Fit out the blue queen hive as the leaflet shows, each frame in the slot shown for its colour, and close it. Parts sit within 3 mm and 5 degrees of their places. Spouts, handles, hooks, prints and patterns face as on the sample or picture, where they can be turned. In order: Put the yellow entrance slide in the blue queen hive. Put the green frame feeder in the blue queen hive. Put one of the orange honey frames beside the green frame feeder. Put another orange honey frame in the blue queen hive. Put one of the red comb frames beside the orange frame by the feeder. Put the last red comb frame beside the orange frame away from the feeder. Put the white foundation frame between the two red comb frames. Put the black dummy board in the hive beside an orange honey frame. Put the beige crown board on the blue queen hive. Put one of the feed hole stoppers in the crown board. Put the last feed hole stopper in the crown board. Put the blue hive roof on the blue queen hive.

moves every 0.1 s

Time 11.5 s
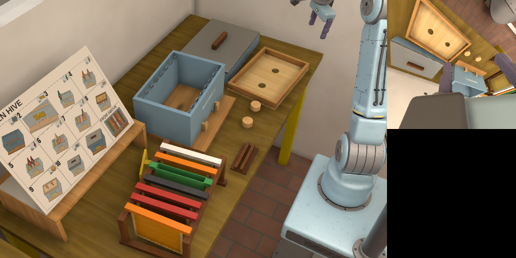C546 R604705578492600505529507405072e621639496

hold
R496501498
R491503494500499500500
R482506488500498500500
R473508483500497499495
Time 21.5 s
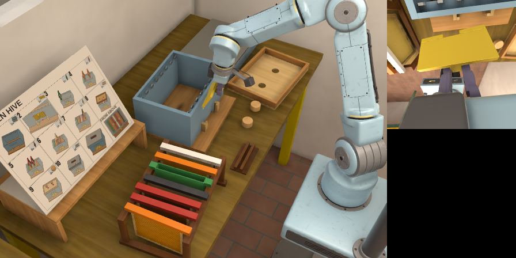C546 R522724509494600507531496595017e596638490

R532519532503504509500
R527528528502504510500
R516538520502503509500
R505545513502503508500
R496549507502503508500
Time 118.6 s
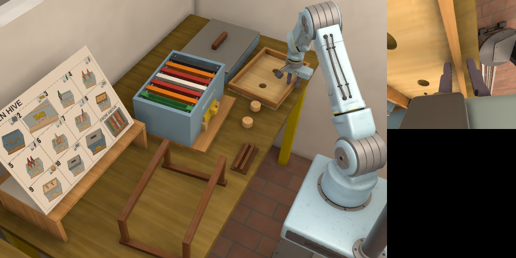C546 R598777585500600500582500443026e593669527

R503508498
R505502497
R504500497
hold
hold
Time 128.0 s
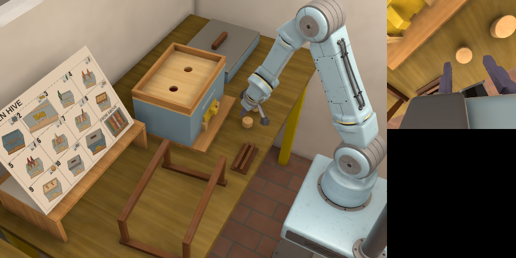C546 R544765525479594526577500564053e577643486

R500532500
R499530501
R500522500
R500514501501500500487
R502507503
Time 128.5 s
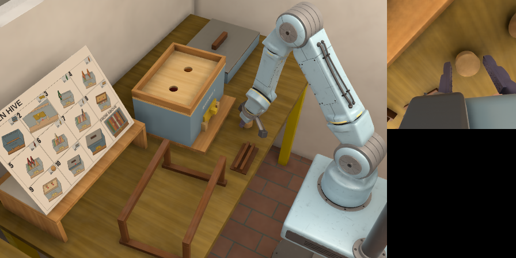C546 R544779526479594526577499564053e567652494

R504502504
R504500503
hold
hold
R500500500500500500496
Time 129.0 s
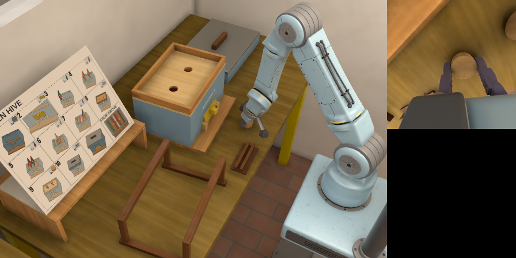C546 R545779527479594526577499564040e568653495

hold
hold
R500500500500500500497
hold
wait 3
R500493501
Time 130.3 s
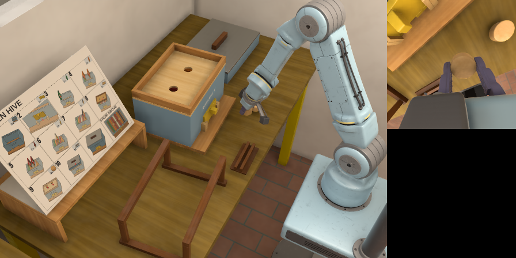C546 R542760527478594526576499565039e578642486

R480452500500497500500
R477453500500496500500
R475454500500496500500e517489485
R474455500500497500500
R472456501500497500500
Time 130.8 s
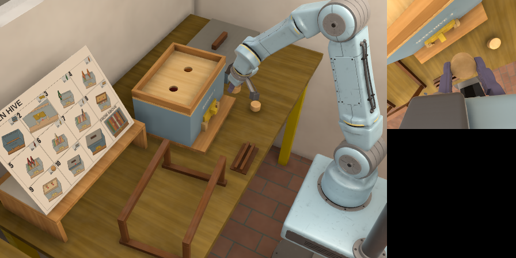C546 R531737527477594525572499569039e588635475

R468459500500495500500
R463467500500495500500
R459475501500494500500
R453486501499493500500
R450496501500493500500
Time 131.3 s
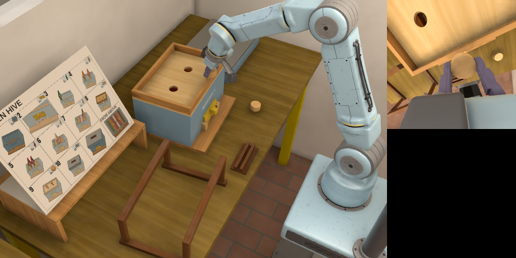C546 R507720527475594522563499577039e582637475

R449501501500493500500
R449502500500493501500
R452506501500494501500
R458511500500494501500
R470518501
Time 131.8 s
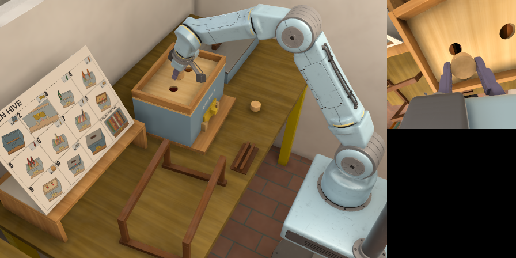C546 R481724528472594518553499585039e565648482

R482524501501498500500
R492522501
R497516500
R500508499
hold
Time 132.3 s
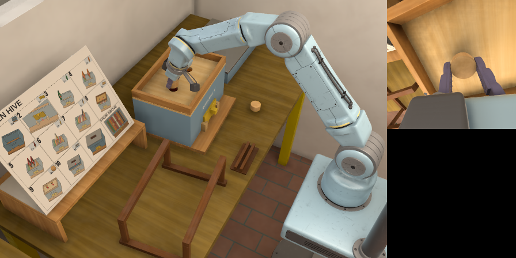C546 R478733528472594519552499585039e559653485

hold
hold
R500501501
R500503500499499500500
R500504500
R500505500
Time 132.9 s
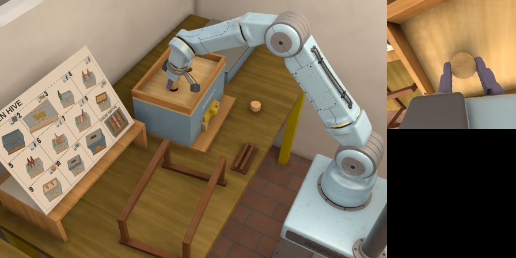C546 R478734528472594518552499586039e559654485

R500506500
R501506500
R501505500
R500505500
R500505500
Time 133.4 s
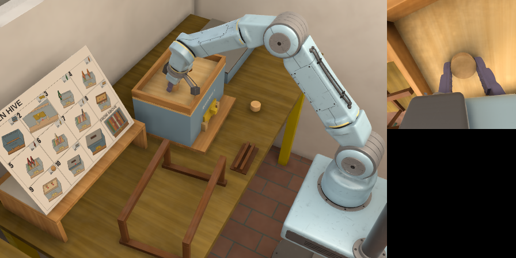C546 R478737528472594518552499586039e558655486

R500503500
hold
hold
R500501500500500501511
hold
R500501500499500500500
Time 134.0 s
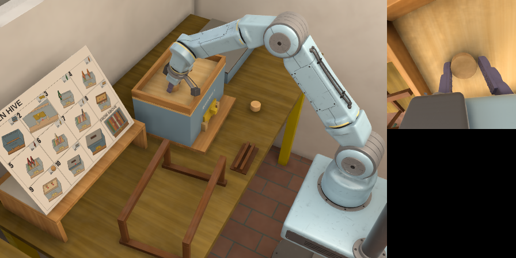C546 R478738528471594518552500586050e558655486

hold
hold
hold
R499493498
R499485496
R503475496
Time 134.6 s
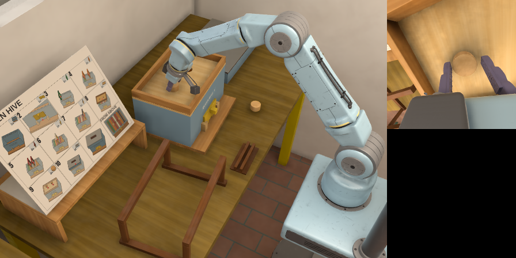C546 R478734527471594517552500586050e559654485

R509471497
R519473499500502500500
R530480501500505500500
R542489504500507499500
R550496506500508499500
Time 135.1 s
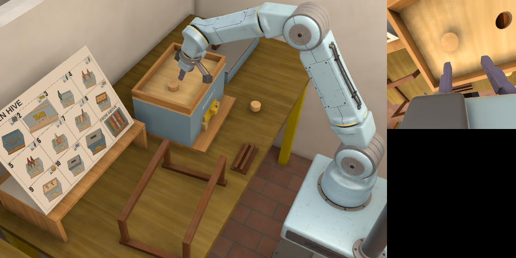C546 R491723527473594519557500582050e570644480

R553501508500509500500
R553504509499509500503
R552511511499509499500
R550518514500510499500
R546523515500509500500
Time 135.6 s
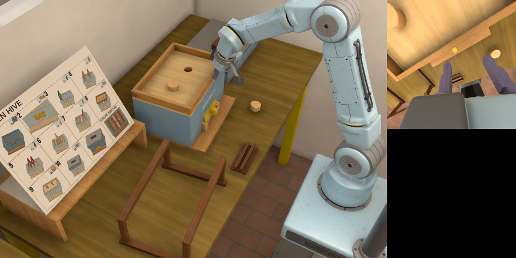C546 R520727532477594523571500570053e585636477

R542527516500509500500
R540532518500509499500
R537536519500508499500
R534538520500508500500
R531537519500508500500
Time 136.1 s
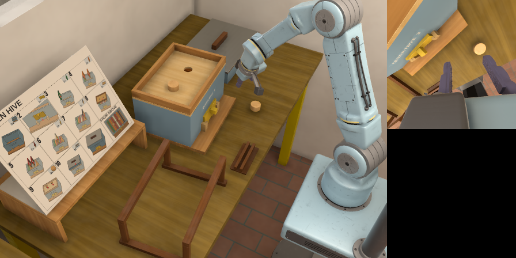C546 R540743541481595526580500559053e587639485

R528534517500507500500
R523530514501506500500
R516521510501504500500
R510513506500503500500
R505506503
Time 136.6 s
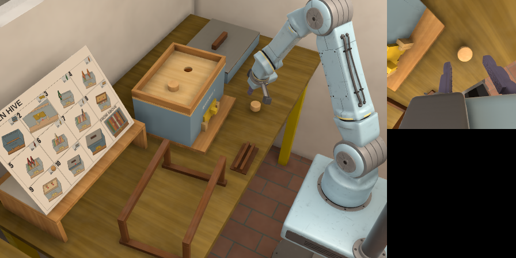C546 R552759549483594529587500550053e585644495

hold
hold
R500505500
R501513499
R501522498
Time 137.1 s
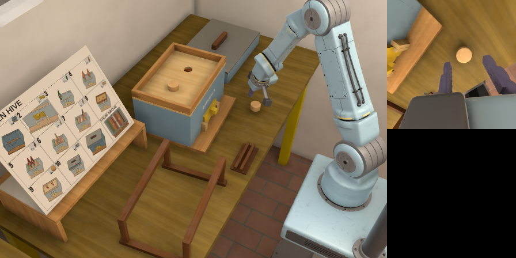C546 R553762549483594529587500549053e584646497

R501529498
R500532499501500499500
R500530500
R500522500
R501514501500500500488
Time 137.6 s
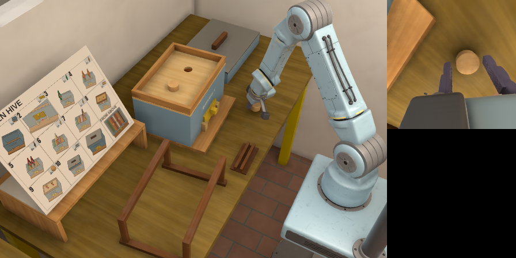C546 R553777549484594529587499550053e576655505

R503506502
R505502503
R504500503
hold
hold
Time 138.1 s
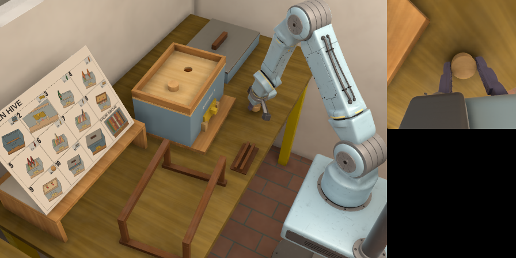C546 R554779550484594529587499550041e577656507

R500500500500501500496
hold
hold
hold
R500500500500499500497
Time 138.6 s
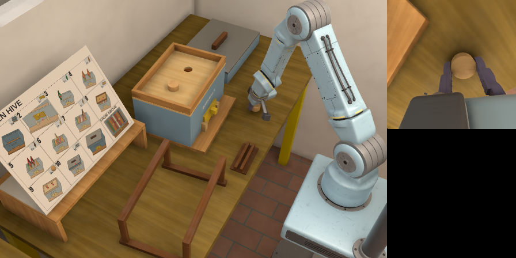C546 R554779550485594530587499549039e577656507

hold
hold
R500493500
R500485500
R500474500
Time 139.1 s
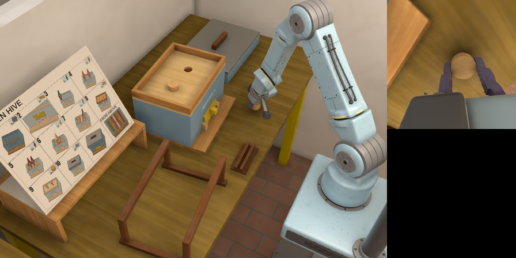C546 R554776550484594529587499550039e578654505

R498464500
R492456501500499500500
R485453501500498500500
R481452502500497500500
R478453502500497500500
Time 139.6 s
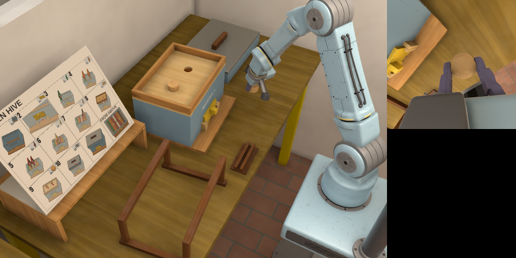C546 R549753550483594529586499552039e586642492

R476454502500497500500
R475454502500496500500e509491486
R473455502500496500500
R470458503500496500500
R464466502500495500500
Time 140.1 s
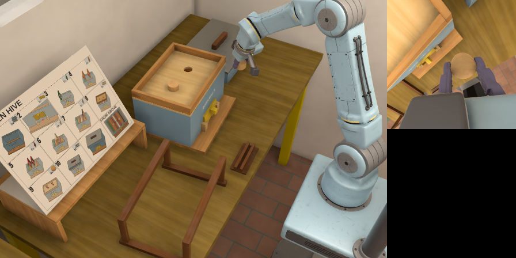C546 R534728551482594528582499558039e588638484

R460473503500494500500
R455485504500493500500
R452496504500493501500
R450501505500493501500
R449502504500492500500
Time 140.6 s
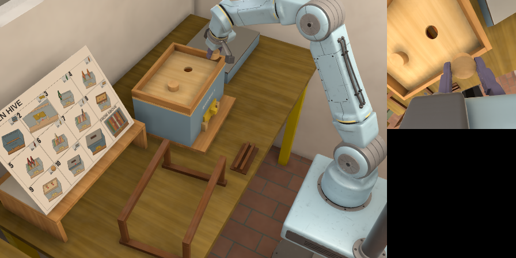C546 R510720554478594525574499567039e577644489

R452506504500493500500
R459511503500494501500
R471518503500496501500
R482524502500497500500
R492522501
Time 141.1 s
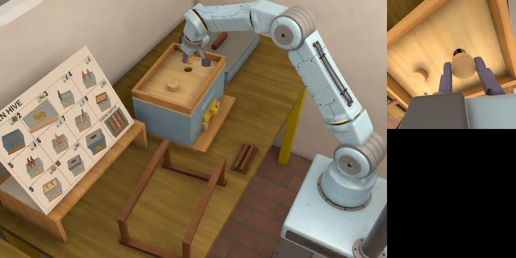C546 R490728555476594523567499575039e564656496

R498516500
R500508500
hold
hold
hold
R500501500
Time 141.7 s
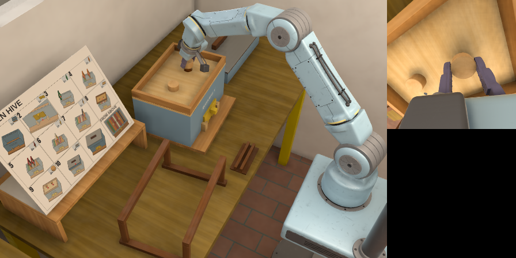C546 R490732556476594523566499575039e562658497

R500503500
R501505500
R501506500500501501500
R501506501
R500505501
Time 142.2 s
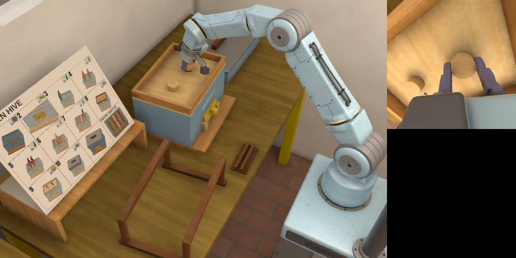C546 R490735556475594523567500574039e562658497

R500505500
R500505500
R500503500
hold
hold
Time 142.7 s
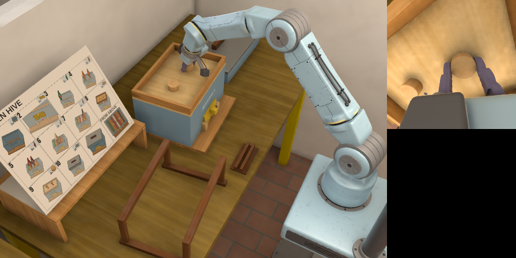C546 R490737556475594523567500574039e562659497

R500498500
R500495500
R500494500
R500495500
hold
